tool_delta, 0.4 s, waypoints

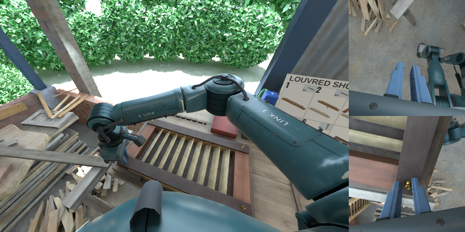R -184 429 236, -3 100 3, 6 3 -100, 18. L -415 284 86, 1 100 0, 99 -1 15, 13. Base. Head -9 43. Camera 489, 0 68 73, 100 0 0

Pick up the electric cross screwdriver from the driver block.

R504499470499500500500 L500500501501500500500 B500500500
